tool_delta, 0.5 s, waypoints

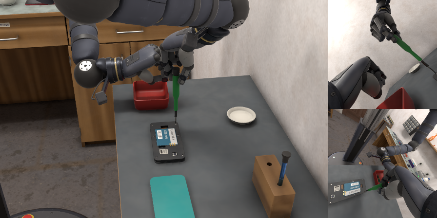R 28 470 829, 1 99 13, -80 -7 59, 0, tips 14 38 124, 17 62 125, 7 45 62, -10 43 56, -21 39 53. L 31 528 946, 85 49 16, -51 86 8, 0, tips 21 -44 81, 17 -48 124, 6 -44 74, -10 -40 66, -23 -38 60. Base. Camera 1489, 0 56 83, 100 1 0

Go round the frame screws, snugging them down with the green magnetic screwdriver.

R500500502500500500499t504521492i503480492m500500500r500499500l501500500 L500500500t500500500i500500501m500500501r500500500l500500500 B500500500
